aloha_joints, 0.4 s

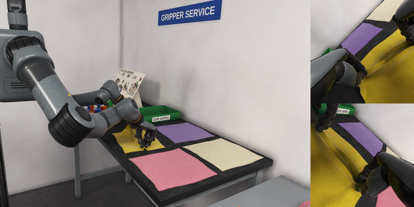R joints 18 55 -51 118 15 -57 58, 518 -156 19, 2 3 -100, 98 19 3, 0, tips 17 28 123, 23 44 123, 6 42 122, -14 43 56. L joints 18 20 -48 110 -1 -81 50, 514 20 50, 0 0 -100, -99 12 0, 0, tips 16 -54 118, 24 -56 124, 6 -62 123, -14 -43 56. Torso joints 719. Base. Camera 89 -1057 452, 45 86 -24, 89 -45 4
[0.308, 0.346, -0.835, 1.927, -0.025, -1.416, 0.871, 0.00, 0.016, -0.054, 0.118, 0.024, -0.056, 0.124, 0.006, -0.062, 0.123, -0.014, -0.043, 0.056, 0.307, 0.961, -0.898, 2.061, 0.264, -0.993, 1.015, 0.00, 0.017, 0.028, 0.123, 0.023, 0.044, 0.123, 0.006, 0.042, 0.122, -0.014, 0.043, 0.056, 0.719, 0.000, 0.000, 0.000]

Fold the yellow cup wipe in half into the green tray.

[0.308, 0.346, -0.836, 1.925, -0.026, -1.415, 0.872, 0.00, 0.021, -0.072, 0.107, 0.023, -0.039, 0.117, 0.006, -0.052, 0.118, -0.013, -0.042, 0.057, 0.332, 0.987, -0.897, 2.088, 0.295, -1.011, 1.023, 0.00, 0.021, 0.062, 0.109, 0.022, 0.030, 0.115, 0.006, 0.031, 0.115, -0.013, 0.042, 0.056, 0.720, 0.000, 0.000, 0.000]
